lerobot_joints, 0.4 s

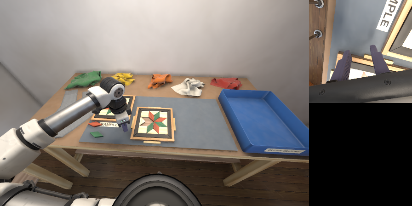R joints -91 95 83 129 82 93 23, 573 165 65, 0 0 -100, 88 48 0, 38. Torso joints 551. Base. Camera 251 4 545, 71 3 -71, 5 -100 0
{"j1.pos": -91.1, "j2.pos": 94.7, "j3.pos": 82.6, "j4.pos": 128.7, "j5.pos": 81.9, "j6.pos": 92.8, "j7.pos": 23.1, "grip.pos": 34, "t1.pos": 551.2, "forward.pos": 0.0, "left.pos": 0.0, "turn_left.pos": 0.0}

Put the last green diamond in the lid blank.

{"j1.pos": -101.3, "j2.pos": 92.9, "j3.pos": 82.9, "j4.pos": 121.0, "j5.pos": 84.2, "j6.pos": 94.4, "j7.pos": 53.6, "grip.pos": 34, "t1.pos": 550.9, "forward.pos": 0.0, "left.pos": -0.2, "turn_left.pos": 0.0}
